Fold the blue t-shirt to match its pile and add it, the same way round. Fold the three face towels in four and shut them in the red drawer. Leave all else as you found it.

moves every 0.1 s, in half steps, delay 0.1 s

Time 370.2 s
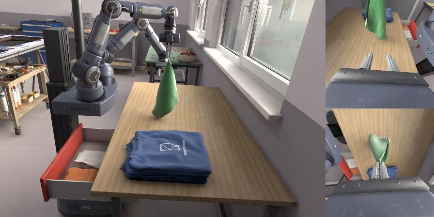C525 R511570564503598483600497498003e435510550 L507616626499550413400500501040e463529648

L538498438496494499500
L537498431496494499500e512508468
L534498435498494500500
L532500435498494500500
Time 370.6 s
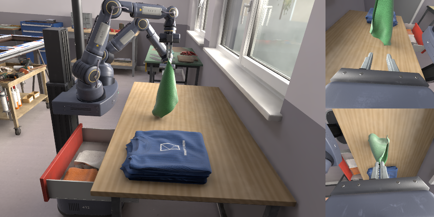C525 R511570564503598482600497498003e435510550 L514616613502548412400500498040e465530642

L527498440498494500500
L523500441498494500500
L520502443498494498497
L518506446498494498500e509508471
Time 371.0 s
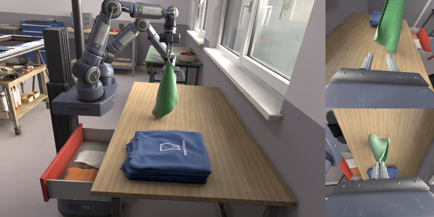C525 R511570564503598483600497498003e435510550 L521616598506547412400500493040e466531636

L515508450
L515510450500496500500
L513510451500494500500
L506510465498494500500
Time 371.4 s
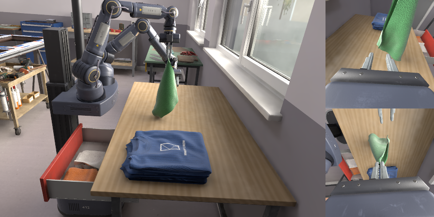C525 R511570564503598483600497498003e435510550 L525618588508546412400500491037e468533631

L503508474
hold
L497500495
L496498499
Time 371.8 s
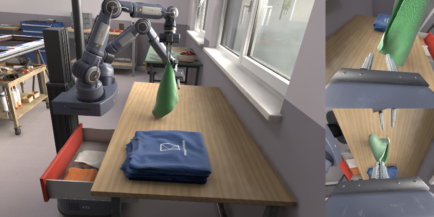C525 R511570564503598483600497498003e435510550 L526620582510545411401500488037e469534629

hold
hold
L499502494
L500506486500500500497
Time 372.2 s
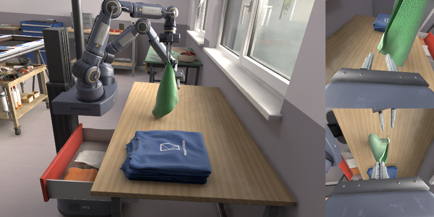C525 R511570564503598483600497498003e435510550 L526620582511545411401500488037e469534629

L500510476
L499512469
L500514467e506512477
L500516467
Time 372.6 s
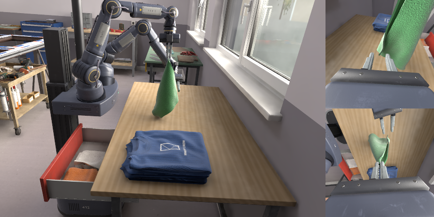C525 R511570564503598483600497498003e435510550 L526623577510545411401500488034e470535627

L500516465
L500514467
L500510476
L501506484
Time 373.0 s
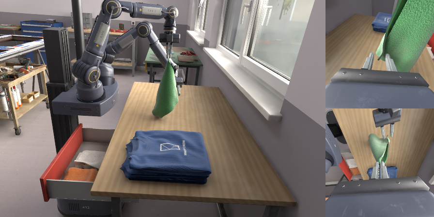C525 R511570564503598483600497498003e435510550 L526626570510545411401500488034e471538623

L498504489
hold
hold
hold
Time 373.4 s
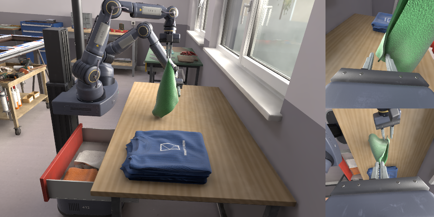C525 R511570564503598483600497498003e435510550 L526627568510545411401500488034e472539622

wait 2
L500498502
hold
L498498502
hold
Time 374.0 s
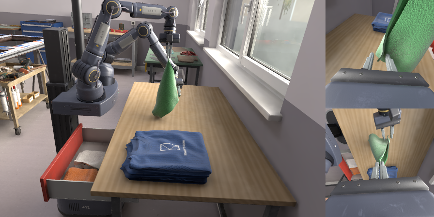C525 R511570564503598483600497498003e435510550 L527627568511545411401500488034e472539622

hold
hold
L498500500500500500490
hold
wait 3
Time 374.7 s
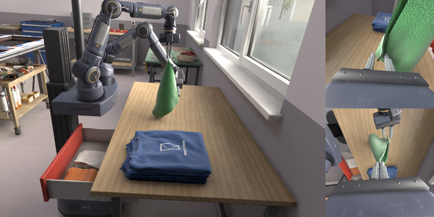C525 R511570564503598483600497498003e435510550 L527627568510545411401500488024e472539622

hold
L498498500500500500492
hold
hold
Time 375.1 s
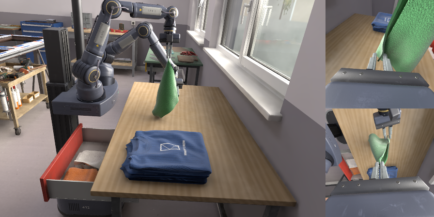C525 R511570564503598483600497498003e435510550 L527627568510545411401500488016e472539622

hold
L498498500500500498492
hold
L498498500500500500503
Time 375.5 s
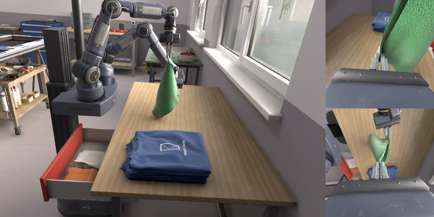C525 R511570564503598483600497498003e435510550 L527627568511545411401500488007e472539622

hold
L498500502500500500495
hold
L498498500
hold
